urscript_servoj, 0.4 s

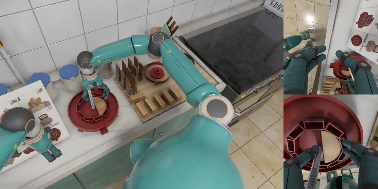R joints 103 46 -97 77 -67 77 -22, 514 -134 91, -16 3 -99, -36 -93 2, 56, tips 0 -37 145, 12 35 147, -12 37 147. L joints 106 72 -78 118 -72 83 57, 400 167 222, 2 -9 -100, 98 -19 4, 22, tips 0 20 145, 12 -19 147, -12 -19 146. Torso joints 474. Base. Camera 26 196 924, 33 -48 -81, -77 -64 6
servoj([1.7984, 0.7966, -1.6916, 1.3385, -1.1640, 1.3428, -0.3901]) # right
rq_move(142) # right
set_thumb([0.000, -0.037, 0.145]) # right
set_index([0.012, 0.035, 0.147]) # right
set_middle([-0.012, 0.037, 0.147]) # right
servoj([1.8534, 1.2585, -1.3618, 2.0546, -1.2520, 1.4410, 0.9986]) # left
rq_move(210) # left
set_thumb([0.000, 0.020, 0.145]) # left
set_index([0.012, -0.019, 0.147]) # left
set_middle([-0.012, -0.019, 0.146]) # left
set_torso([0.474])
set_base([0.000, 0.000, 0.0000])

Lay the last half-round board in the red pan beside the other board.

servoj([1.8849, 0.8532, -1.6478, 1.3558, -1.1155, 1.4520, -0.3901]) # right
rq_move(138) # right
set_index([0.012, 0.038, 0.147]) # right
servoj([1.8533, 1.2575, -1.3620, 2.0542, -1.2521, 1.4411, 0.9990]) # left
set_base([0.000, 0.000, -0.0001])
